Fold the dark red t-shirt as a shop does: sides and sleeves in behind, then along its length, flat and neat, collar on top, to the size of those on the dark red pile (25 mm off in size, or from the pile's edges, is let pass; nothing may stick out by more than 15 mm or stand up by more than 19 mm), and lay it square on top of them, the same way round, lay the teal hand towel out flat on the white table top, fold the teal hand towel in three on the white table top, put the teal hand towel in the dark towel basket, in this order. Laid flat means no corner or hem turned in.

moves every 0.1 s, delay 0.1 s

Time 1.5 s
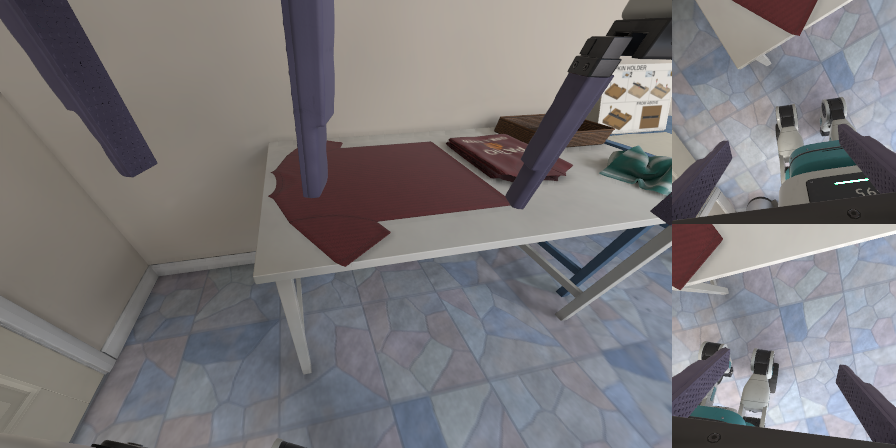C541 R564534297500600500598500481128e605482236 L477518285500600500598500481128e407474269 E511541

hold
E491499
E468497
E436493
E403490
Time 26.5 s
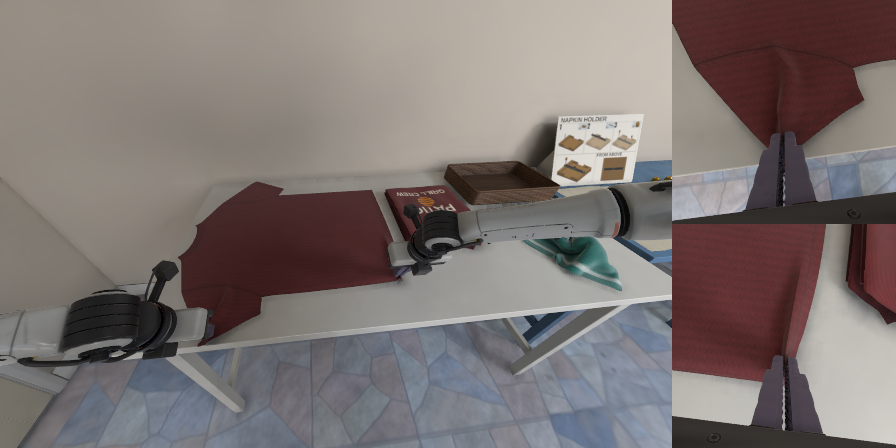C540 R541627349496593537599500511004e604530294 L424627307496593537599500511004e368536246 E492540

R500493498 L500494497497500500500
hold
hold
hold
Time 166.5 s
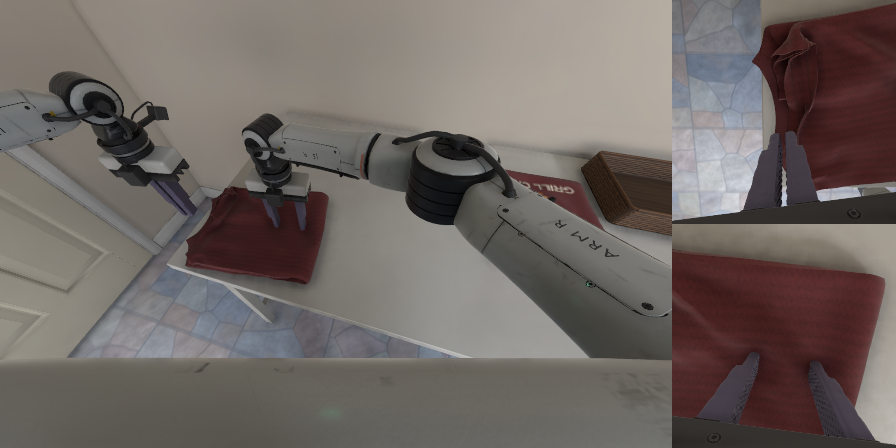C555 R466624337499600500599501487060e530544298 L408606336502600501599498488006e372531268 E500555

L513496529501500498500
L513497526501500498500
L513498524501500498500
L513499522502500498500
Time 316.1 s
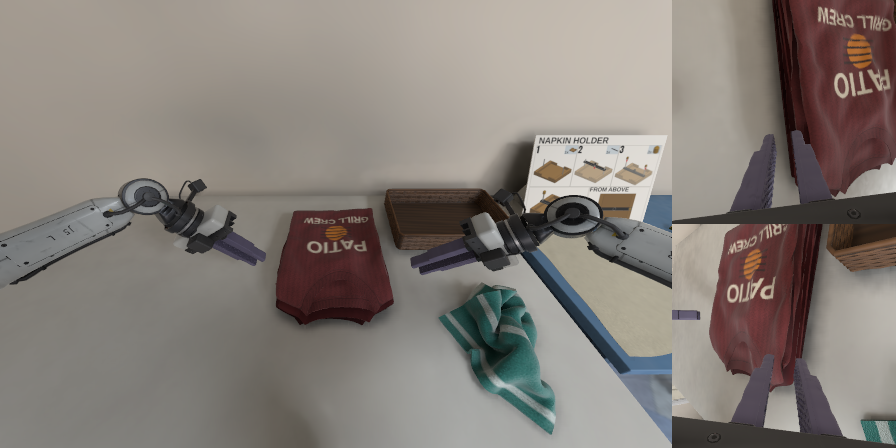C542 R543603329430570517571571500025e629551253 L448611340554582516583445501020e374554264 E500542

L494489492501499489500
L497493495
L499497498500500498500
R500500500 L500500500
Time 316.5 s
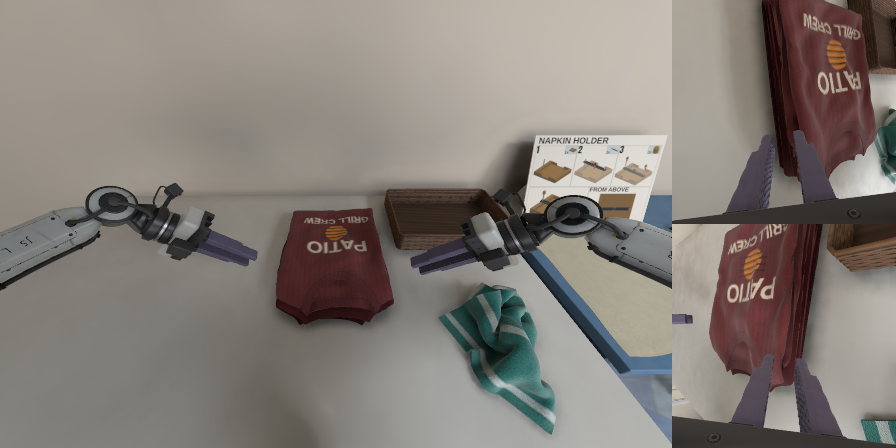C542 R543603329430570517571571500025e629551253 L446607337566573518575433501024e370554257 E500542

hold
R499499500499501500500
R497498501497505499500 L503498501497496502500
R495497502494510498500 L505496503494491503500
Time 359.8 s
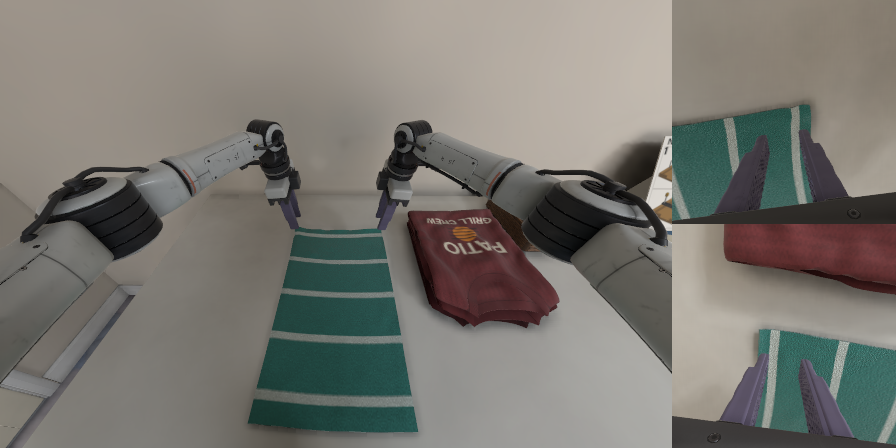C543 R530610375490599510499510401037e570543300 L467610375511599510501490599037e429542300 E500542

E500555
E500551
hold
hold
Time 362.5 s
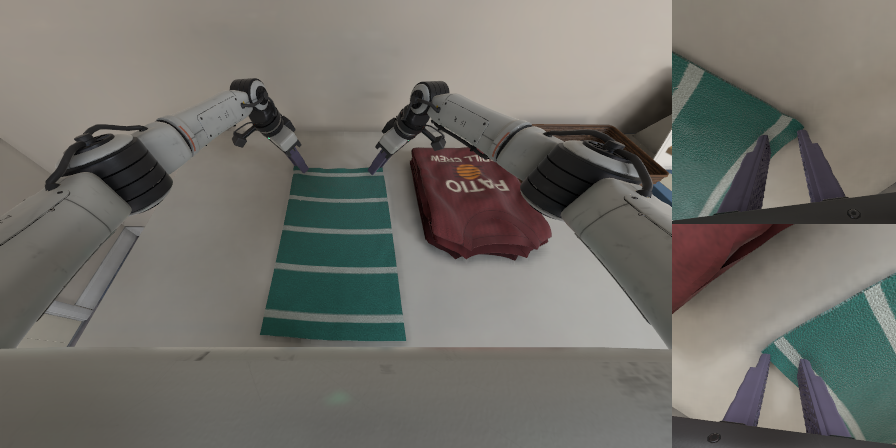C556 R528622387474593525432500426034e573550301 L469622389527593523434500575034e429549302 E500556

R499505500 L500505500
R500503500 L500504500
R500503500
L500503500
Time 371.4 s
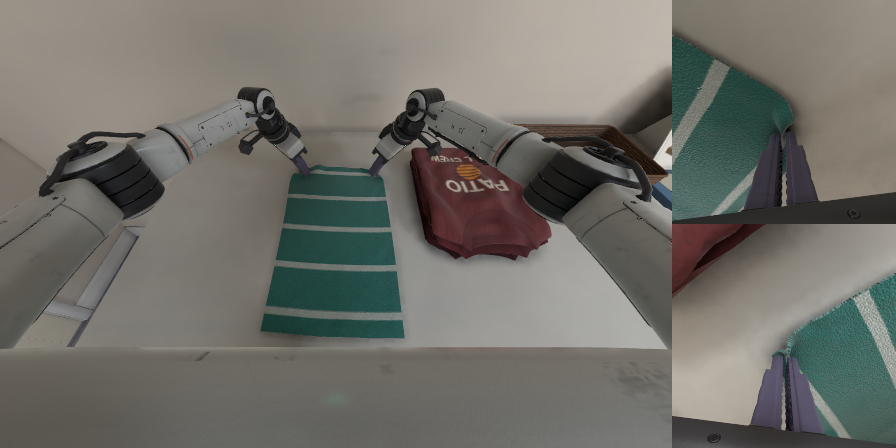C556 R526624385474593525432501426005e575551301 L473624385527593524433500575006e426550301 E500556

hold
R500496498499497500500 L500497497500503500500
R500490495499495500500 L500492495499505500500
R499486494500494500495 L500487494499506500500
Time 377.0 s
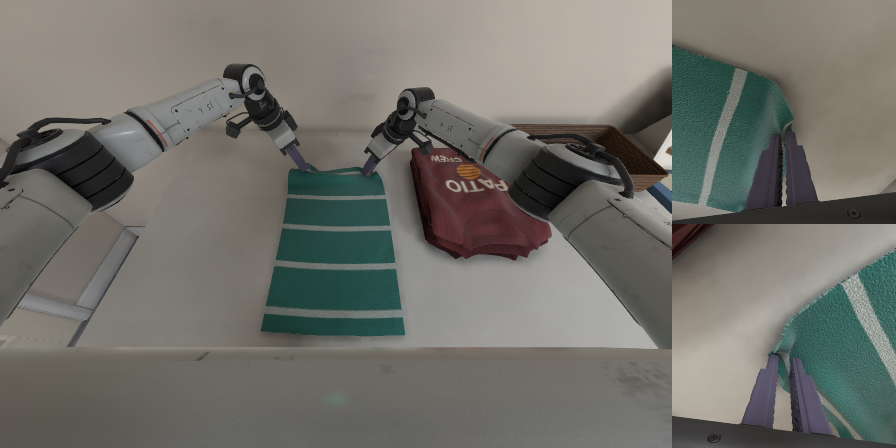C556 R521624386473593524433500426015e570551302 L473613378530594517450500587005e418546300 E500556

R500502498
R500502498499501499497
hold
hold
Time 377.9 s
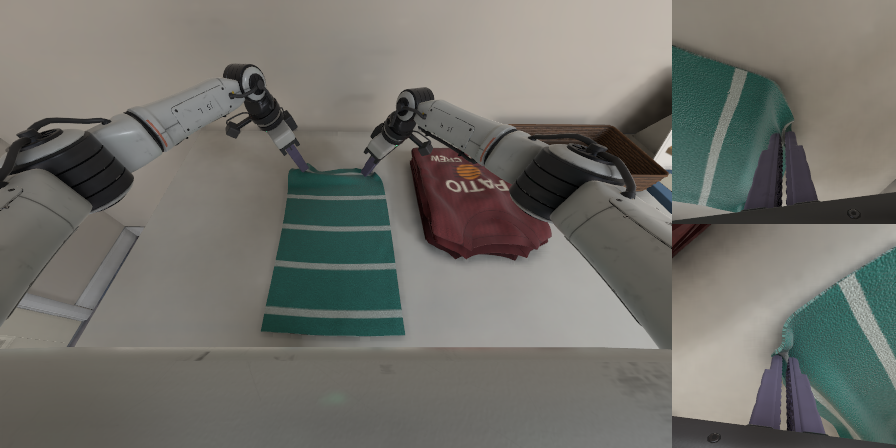C556 R520624385473593524433500426007e570551301 L473613378530594517450500587005e418546300 E500556

hold
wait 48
R501497497500498499500 L500499498500501500500
R500491495499496499500 L500497497500502500500
R500487494499494500500 L500496496500502500500
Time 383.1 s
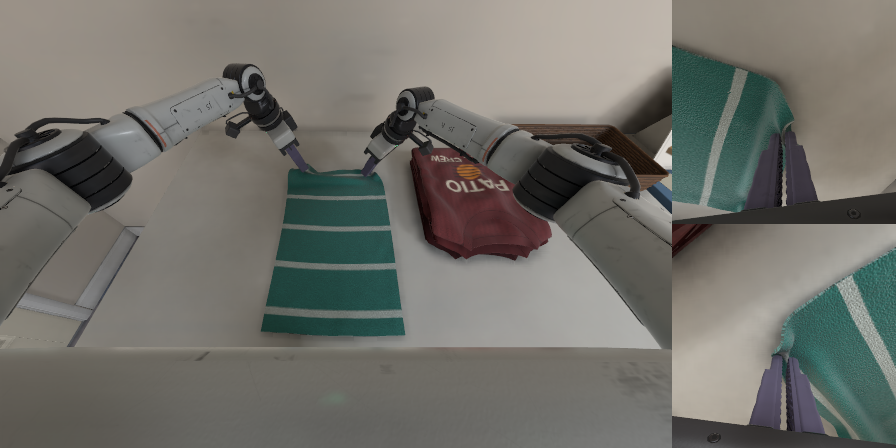C556 R521623384473593524434500425006e571551301 L473613378530594517451500587005e418546300 E500556

R500486493500493500500 L500496496500502501500
R500486492500493499500 L500496496500502501500
R500486490499493499500 L500496496500502500500
R500486489499492500500 L499497496499502500500
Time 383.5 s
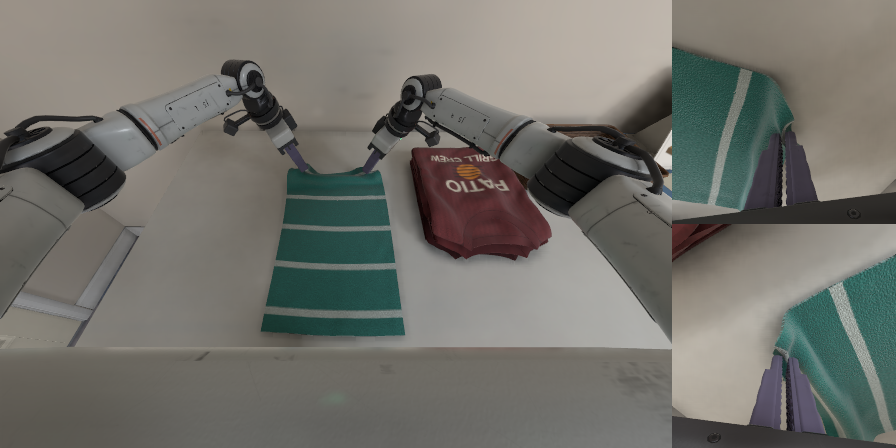C556 R520617381472594520442501418006e575548301 L473611376529594516453499589005e416545300 E500556

R500485488499491500500 L500496496499502500500
R500485486499491499500 L501496496500502500500
R499486484499492499500 L500496495500503500500
R500487482499491500500 L500493489500506500500
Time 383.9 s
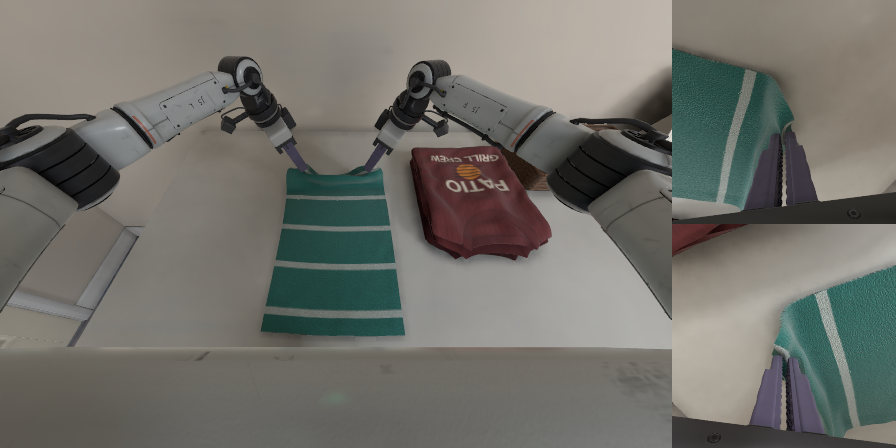C556 R521610375471594516454500411006e579546301 L473609374530594515456500590005e415544300 E500556

R500487481500490500500 L500489483500508501500
R500488479500491499500 L500489480499509501500
R500489478499491499500 L500490479499510501500
R500492478499490499500 L500491477499510501500
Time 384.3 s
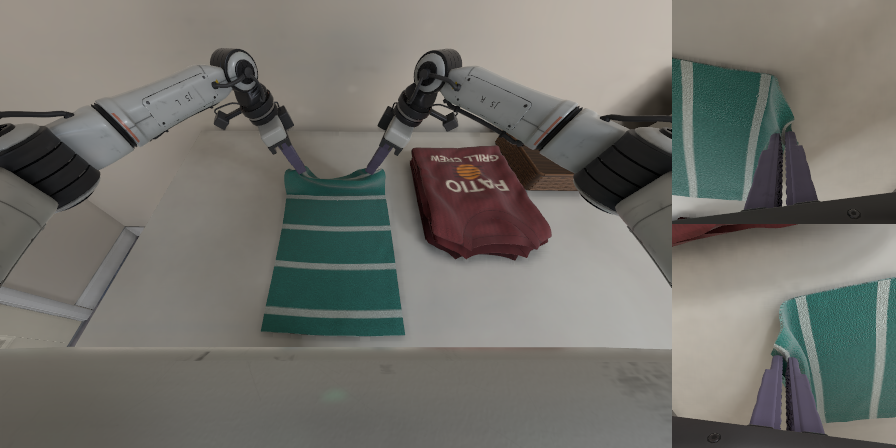C556 R521605366470595512466501406006e586544299 L473605367531595511468500595005e410543298 E500556

R500494477499490499500 L500493477500510500500
R500495475499490499500 L500495476500510500500
R500497475499490499500 L500497475499510501500
R500500475499490499500 L500499475499510501500
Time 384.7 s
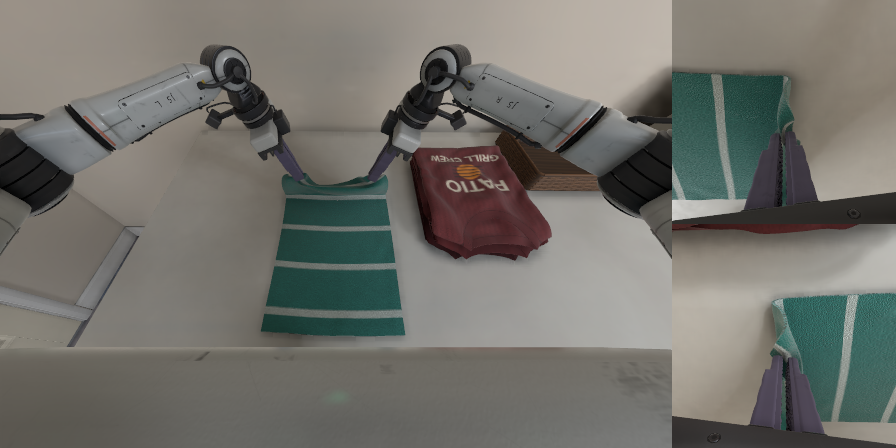C556 R521602356470595506481501402006e591543297 L473602356531595506483499598005e404542296 E500556

R501502475499490500500 L500502476499510501500
R500503475499490500500 L500504476499510501500
R500505476500490499500 L500505476499510501500
R500507477500490499500 L500507477500510501500
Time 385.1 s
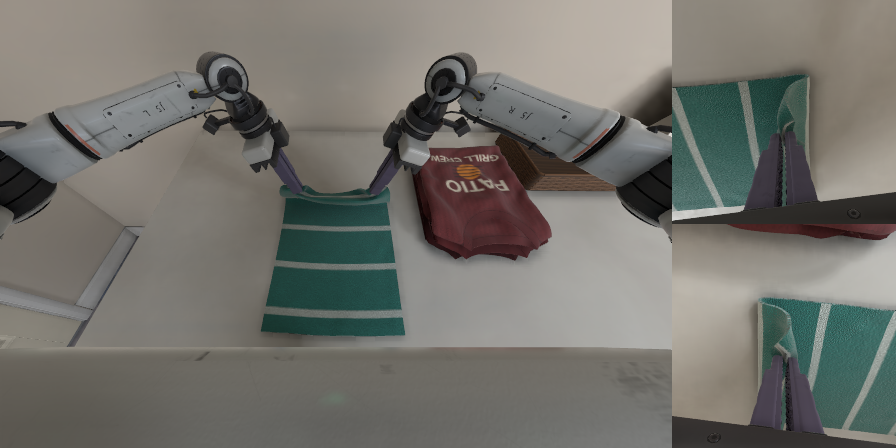C556 R521603345470595501496500400006e596544294 L473603345530595501498500600005e399543293 E500556

R500509478499490499500 L499509479500510501500
R500510480499490499500 L499510480500510501500
R501511481500490499500 L500512481499509501500
R501512482500491499500 L500513482499509501500
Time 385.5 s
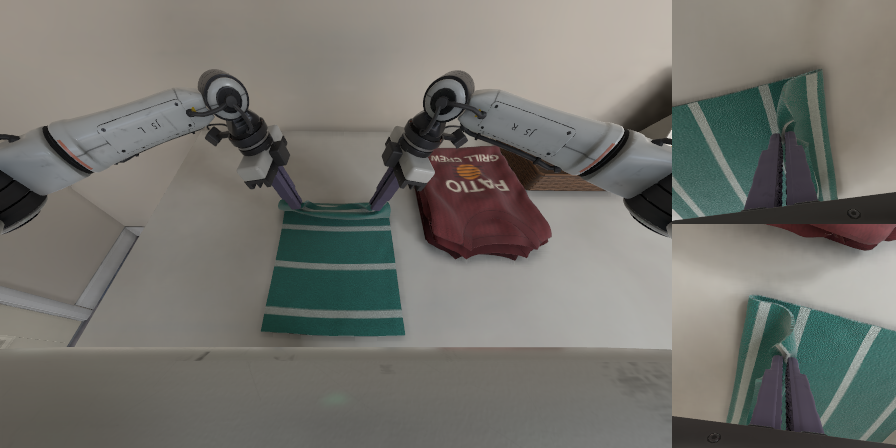C556 R521607335472596497512500401005e599546292 L473607336528596497513499599005e396545291 E500556

R500513483499491499500 L500513483500509501500
R500514485499491499500 L500513485500509501500
R501514487500492499500 L500514487500508500500
R501514489500493500500 L500514489500508500500
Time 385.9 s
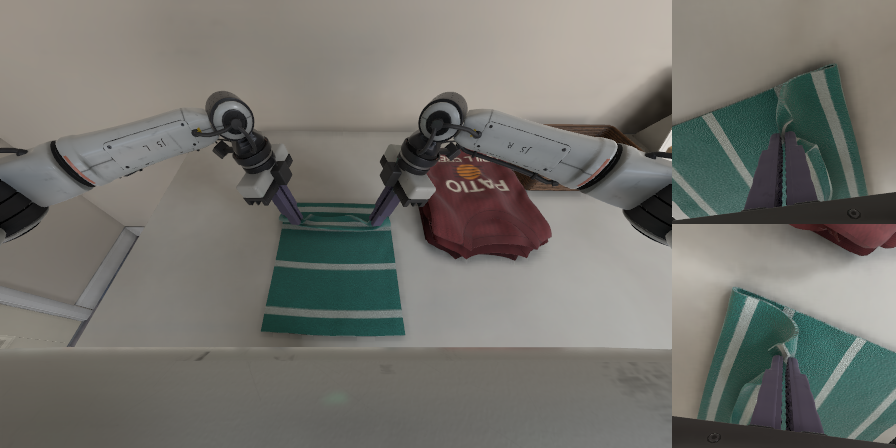C556 R521613328474596493525499403005e600548290 L473613329526596493526500596005e395547289 E500556

R500514490500493500500 L499513490500508501500
R500513491500493499500 L499513492500507501500
R500512492500493499500 L500512493500506501500
R500511494501494499500 L500512493500506501500
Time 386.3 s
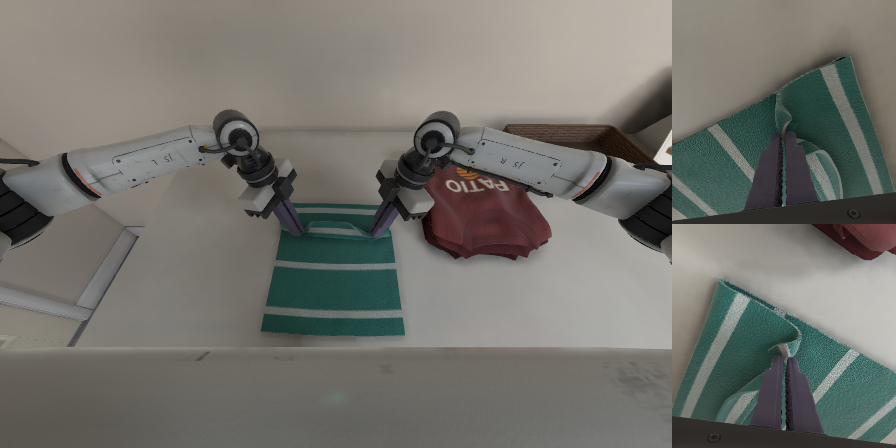C556 R521619324475596490536499407005e601551289 L473619325524596490537500593005e395550289 E500556

R500510496501495500500 L500510495500505500500
R500506497500497500500 L500506497500503500500
R501503499500499500495
hold
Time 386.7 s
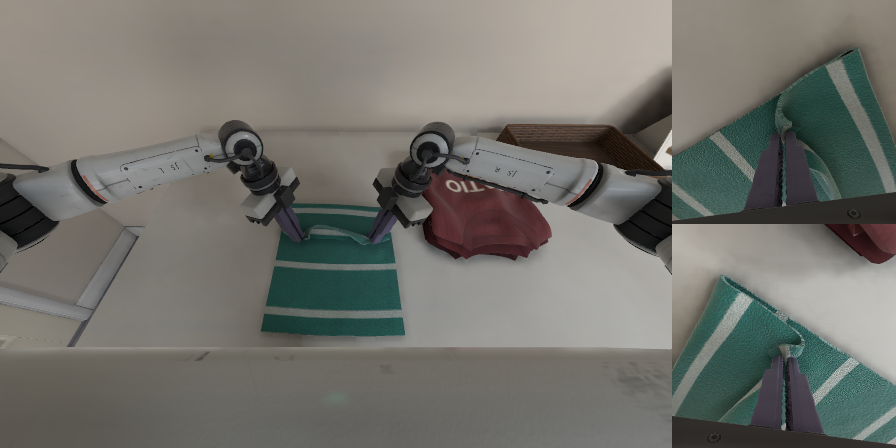C556 R521622322476597490541500409005e601552289 L473622323523597489543500590005e395551288 E500556

hold
hold
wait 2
R500500499499500500511 L500501500500500500509
hold
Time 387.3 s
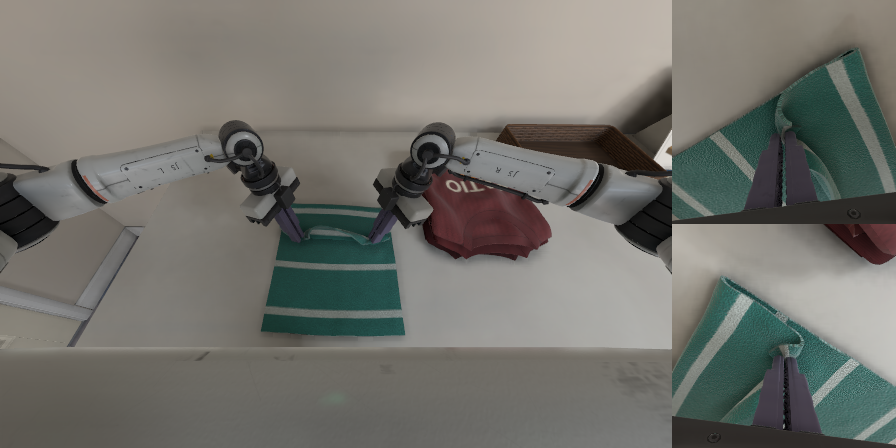C556 R521622322476597490541500409003e601552289 L473622323523597489543500590005e395551288 E500556

hold
R500501500
hold
hold
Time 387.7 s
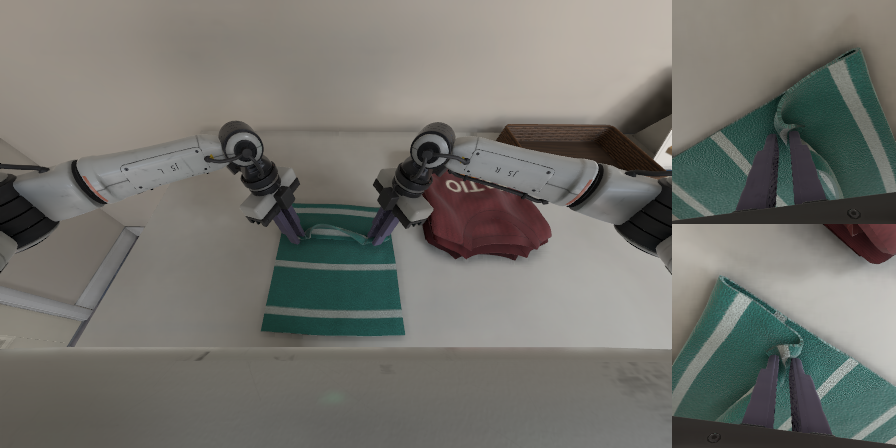C556 R521622322476596489542500409014e601552289 L473622323523597489543500590014e395551288 E500556

R500500500500500500504 L500500500500500500504
R500500499500501500500 L500500499500499500500
R500500498500503500500 L500501498500497500500
R500501497500504500500 L499501497500496500500
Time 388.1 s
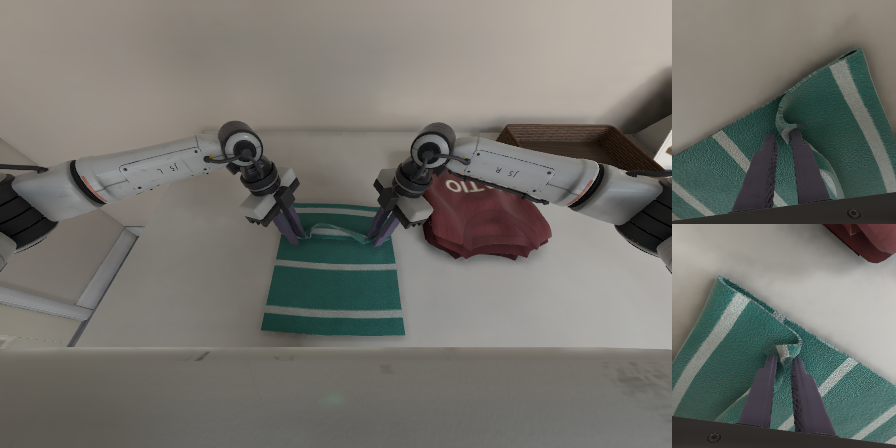C556 R521622322476596489540500409018e601552289 L473622322523597489542500591018e395551288 E500556

R500501496500504499500 L499501495500496500500
R501501494500504499500 L499501494500496501500
R502501494501504499503 L498501494500497502503
R502501493501503499500 L498501494500497502500
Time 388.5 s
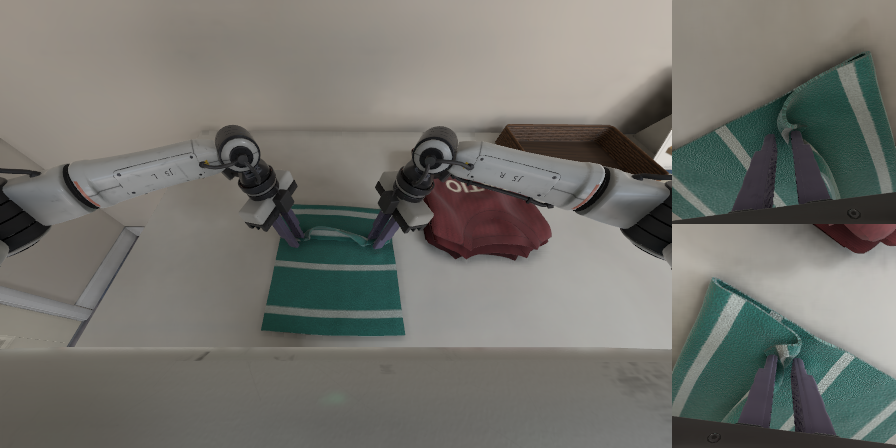C556 R522622320476597491535500406018e602552288 L473622320523597491536500593018e393552287 E500556

R501500493500503498500 L498501493500497501500
R501500493500503498500 L498501492500496501500
R501500492500503498500 L498501492500496502500
R502501492500504499497 L498501492500497502500
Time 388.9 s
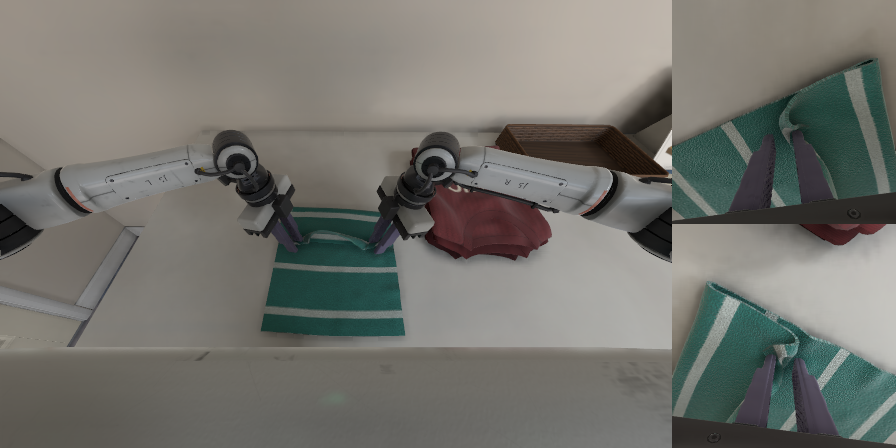C556 R522622316478597493530500405021e604552287 L472622317522597493531500595022e392551286 E500556

R502501492500504499500 L498501492500497501500
R502501492500503498500 L498501492500497501500
R502501492500503498500 L498501492500497502500
R502500493500503498500 L498501492500496502500
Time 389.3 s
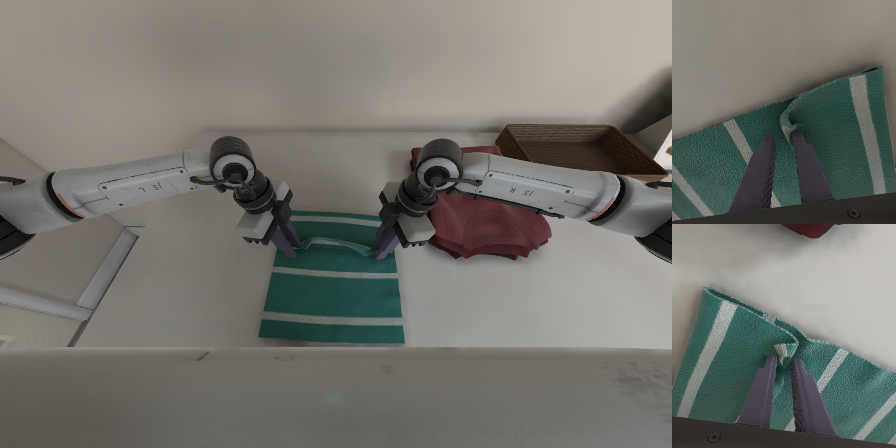C556 R523623313480598495525500403019e605552286 L471623314521598495526500596022e390551285 E500556

R502500493500503498500 L498500493500496502500
R502500493500504499500 L498500493500497502500
R502501493500504499500 L498501494500497501500
R502501494500503498500 L499501494500497501500
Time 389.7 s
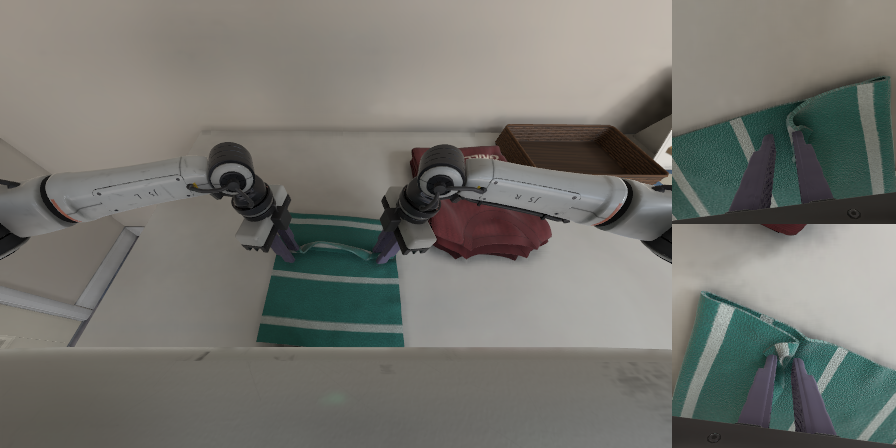C556 R524622310481598497519500402018e606552285 L471622311518598496521500598021e389551284 E500556

R502501496500502498500 L499500496500497501500
L499500498
hold
hold
hold
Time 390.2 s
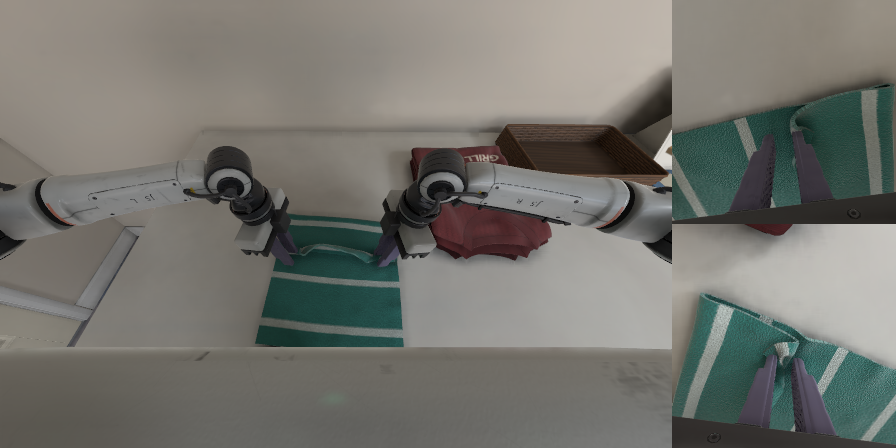C556 R524623309483598497517500401018e606552285 L470623309518598497518500598021e389551283 E500556

R501498498500502499505 L499499498500498501503
R502495496500504499508 L498496496500497502505
R503492495500504499500 L497492495500497502500
R502490496500504498512 L498489496500496502509
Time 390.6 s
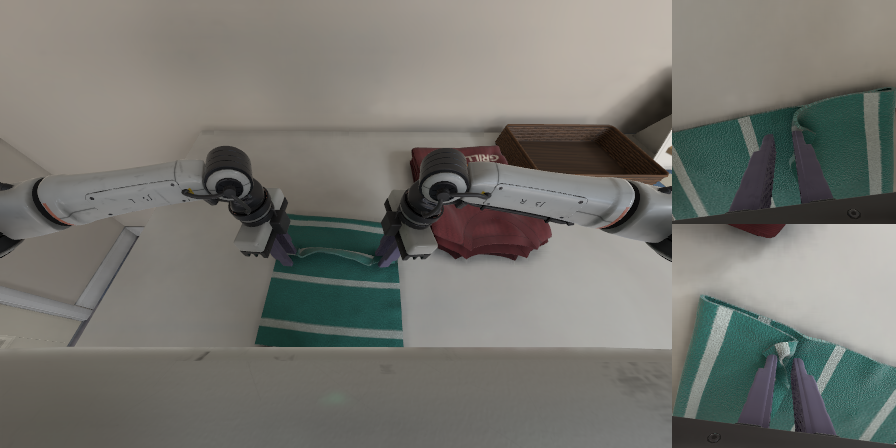C556 R525621307484599498513500401018e607552284 L469621308516599498515500599021e389551283 E500556

R502488497500504498500 L498487498500496501500
R501486498500503499505 L498486498500497501505
R501486499500503499500 L499486499500496502500e499490503
R501486500500504498506 L499486500500496502506
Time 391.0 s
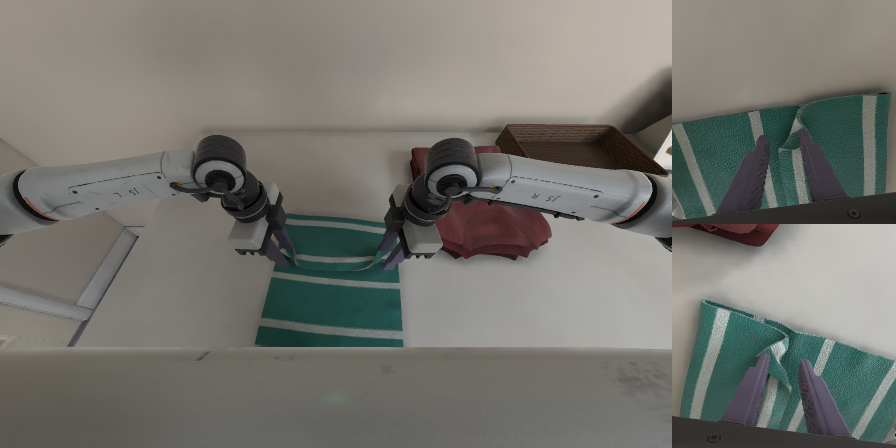C556 R526615306486599499508500400035e607550285 L468616307514599499509500600035e388549284 E500556

R502485500500504498500 L499485500500497502500
R501483500500504499505 L499483501500496501505
R502482500500504499500e499489503 L498482500500496501500
R501483501500503498500e497489505 L498483500500497502500
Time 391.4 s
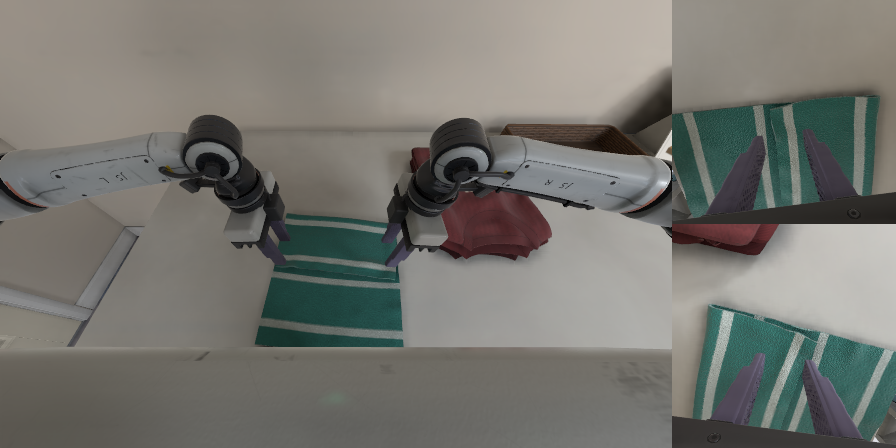C556 R526608306488599500502500400046e607547286 L468608307512599500503500600046e388544285 E500556

R501490500e498494503 L499490500500498501500
R500497500e500497501
hold
L500500500
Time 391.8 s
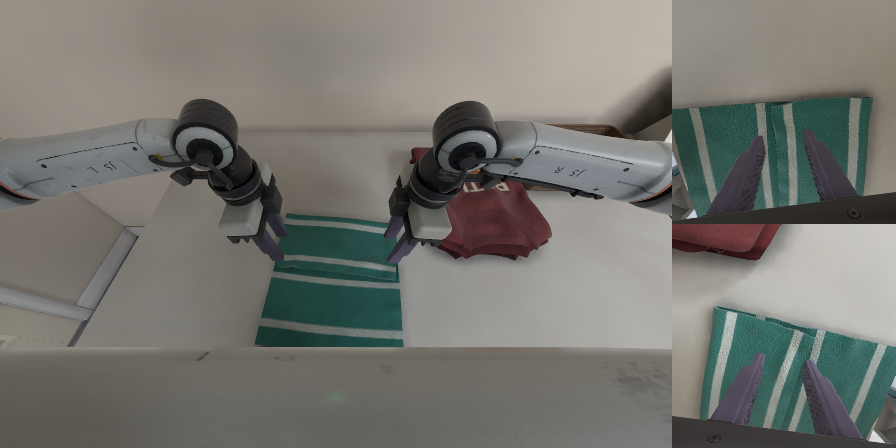C556 R527605306490599500500500400046e606543287 L468605307511599500501500600046e388542286 E500556

hold
hold
R500500501
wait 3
B496500500
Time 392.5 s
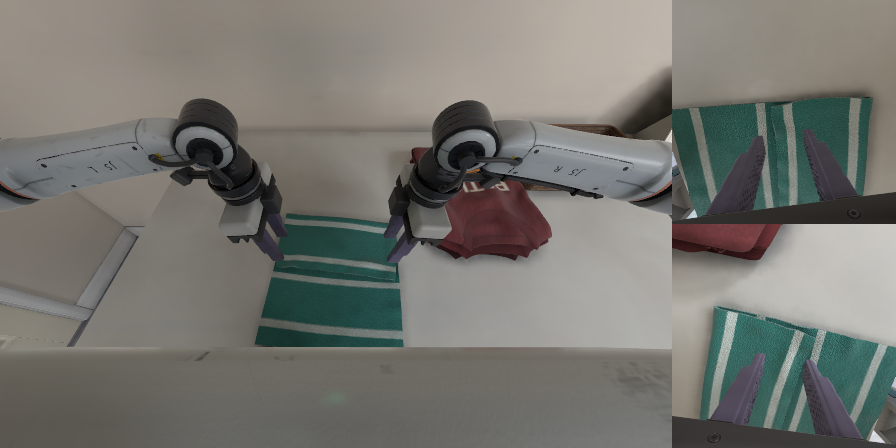C556 R527605306490599500500500400046e606543287 L468605307511599500501500600046e388542286 E500556

B486500498
B471500496
B457500495
B448500495
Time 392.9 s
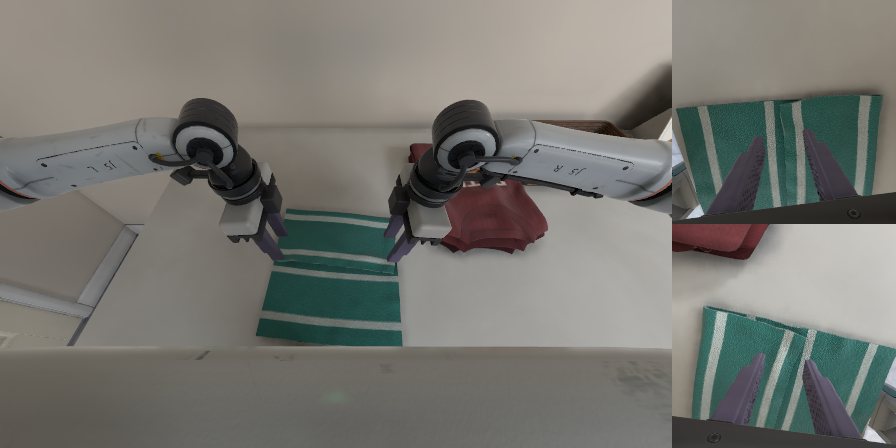C556 R527605306490599500500500400046e606543287 L468605307511599500501500600046e389542285 E500556

B444500494
B445501494
B451501494
B461500495
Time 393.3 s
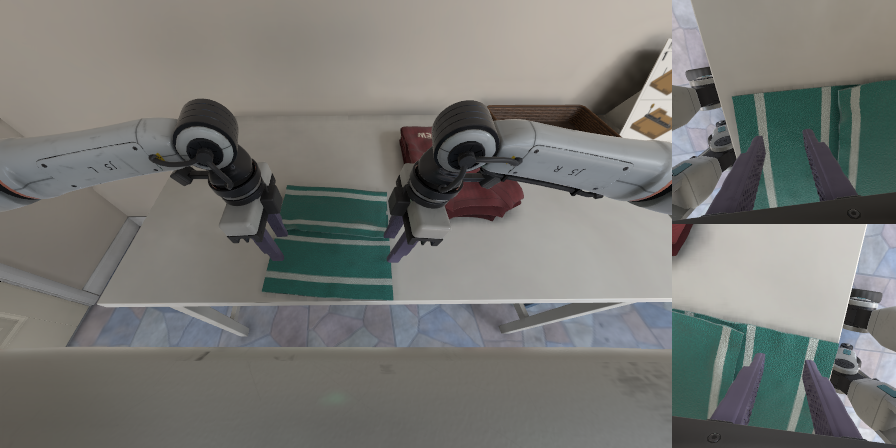C556 R526605306490599500500500400046e606543287 L468605307511599500501500600046e388542286 E500556

B475500497
B490500499
hold
hold
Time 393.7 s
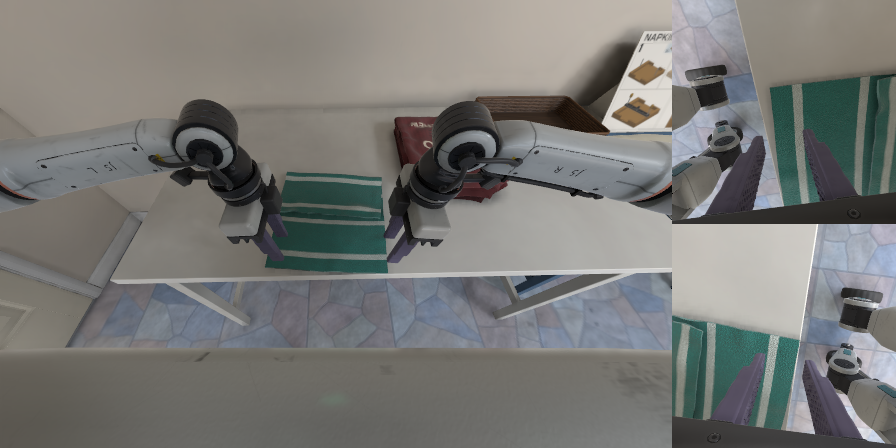C556 R526604307490599501500501400046e606543288 L468605307511599501501499600046e388542286 E500556

hold
hold
hold
hold
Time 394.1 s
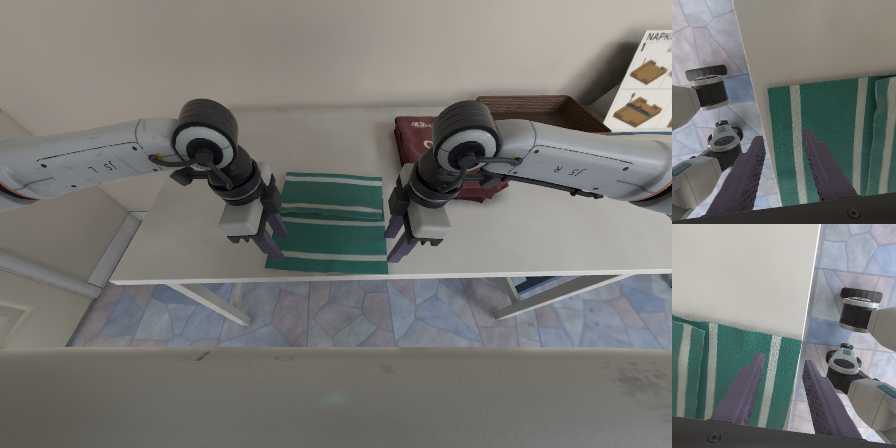C556 R527605306490599500500500400046e606543287 L468605307511599500501500600046e388542286 E500556

R498510500 L494510502
R496519500500501499497 L489519503500501501497
R495521500500502499500 L488521503
R496520500500502499500 L489520503500501501500
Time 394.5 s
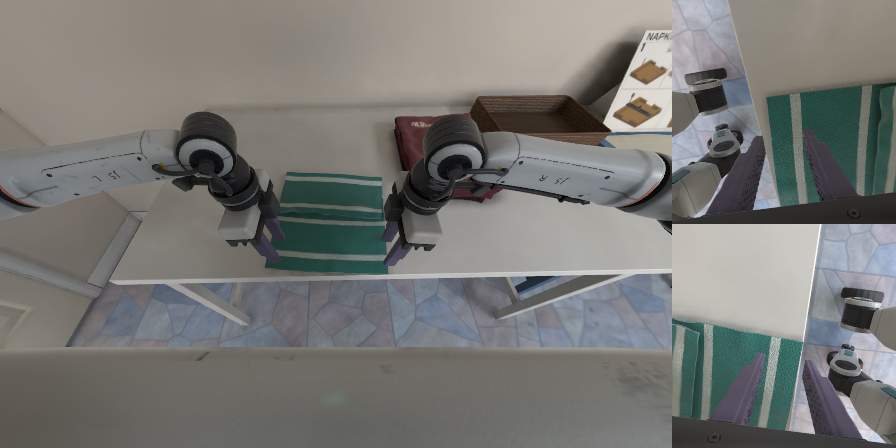C556 R525610307491600500499500400046e605545288 L465610308510600500502500600046e387544284 E500556

R497518499500501499500 L490518503500501502500
R498516500500501499500 L493516503500502502500
R499515500500501499500 L495514502
R499513500500501499500 L497513500500501501500
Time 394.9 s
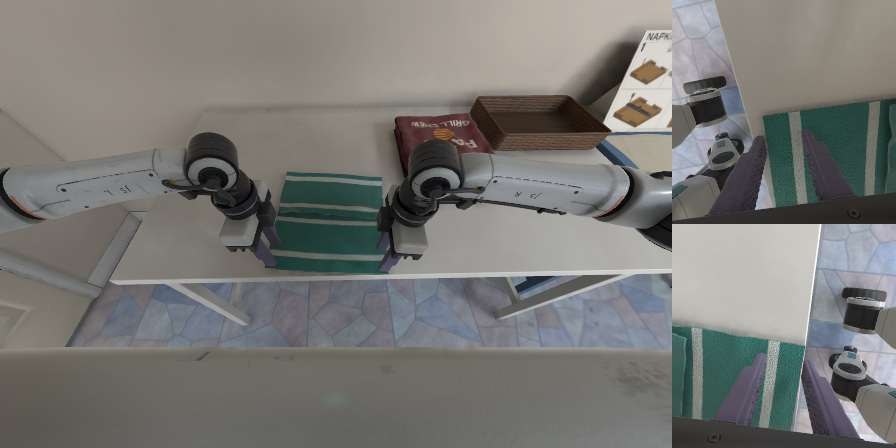C556 R524618306492600500497500400043e603549288 L461618309508600499504500600043e386547282 E500556

R499511500 L498512500
R500510500 L500510500
R500509500 L500508500
R500507500 L500507500
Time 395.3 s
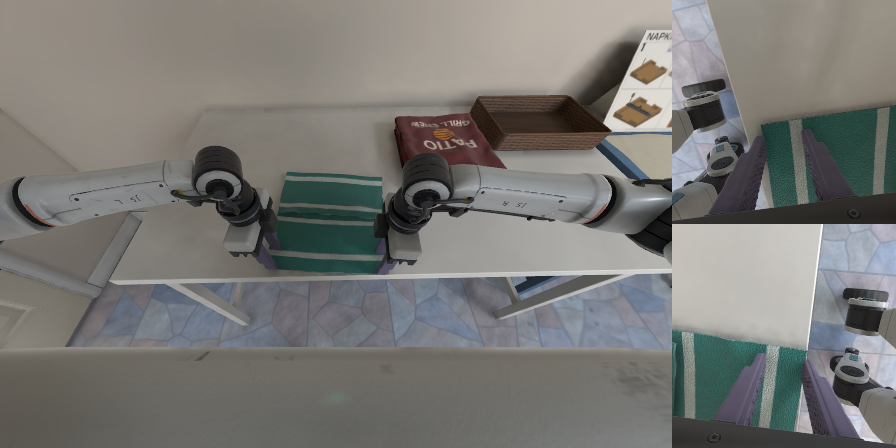C556 R524623306493600500496500400043e602552288 L460623309507600499504500600043e386549282 E500556

R500506500 L500506500
R500505500 L500505500
R500503500500500500497 L500504500501500500497
R500503500 L500503500500500500496
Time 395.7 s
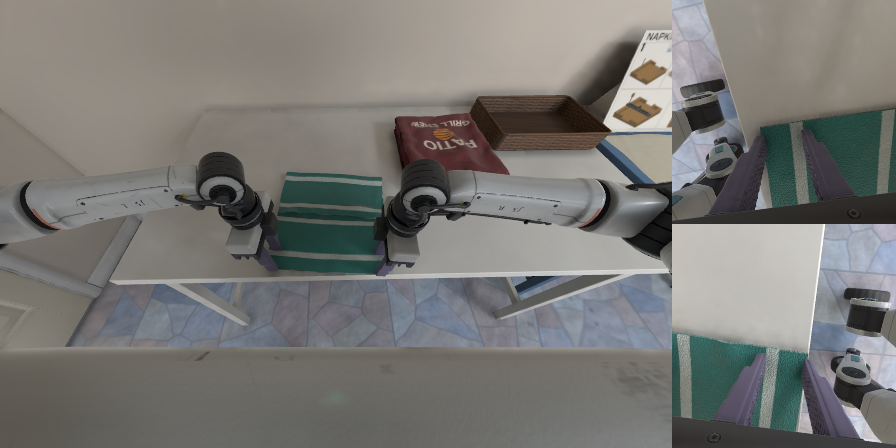C556 R524625307493600501496500400043e601553288 L460625309507600500504500600043e386550282 E500556

L500503500499500500509
R500503500500500500496
R500503500500500500490
R500503499499500500503
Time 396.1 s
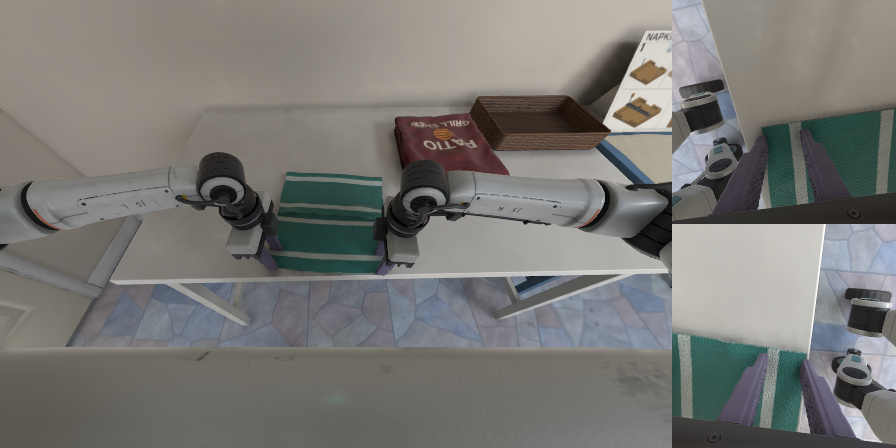C556 R524625307493600501496501400033e601553288 L460625310507600500504500600039e386550282 E500556

R500503499499500500505 L500503499500500500497
hold
hold
hold
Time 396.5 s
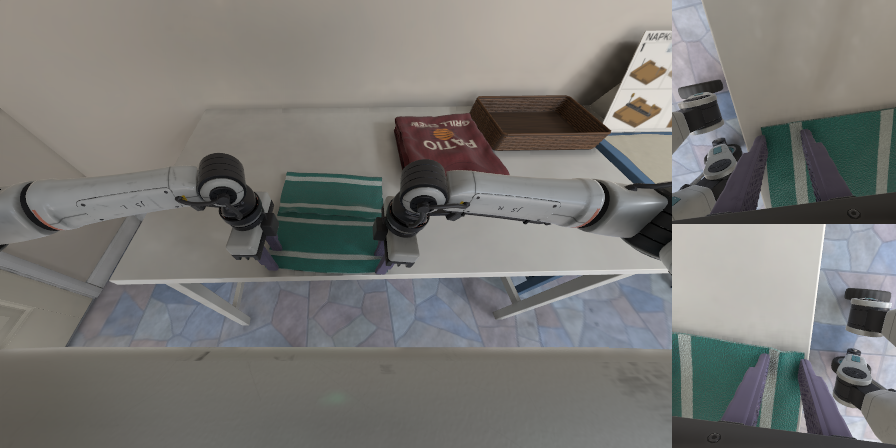C556 R524625307493600501496500400038e601553288 L460625310507600501504499600037e386550282 E500556

R500503499499500500496 L500503500499500500497
hold
R500502500500500500495 L500503500499500500495
hold
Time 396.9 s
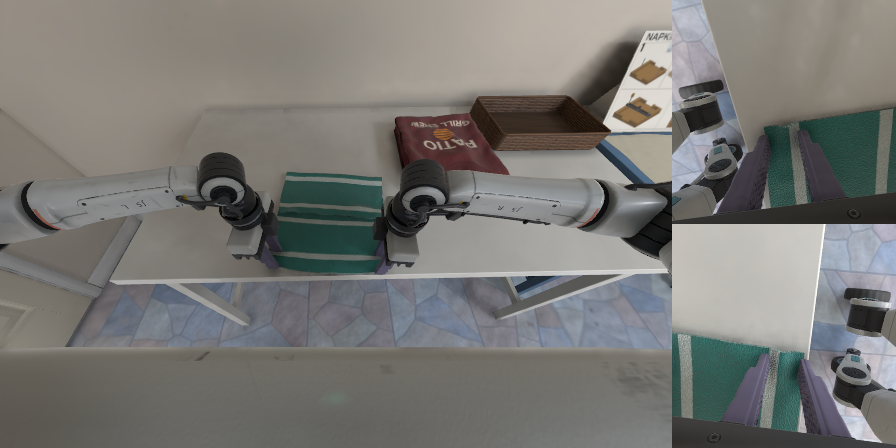C556 R524625307493600501496500400030e601553288 L460625310507600500504499600030e386550282 E500556

R501503501499500500496 L500503500500500500496
R501502502 L500503501
R501502502500500500496 L500503501499500500495
L500503502
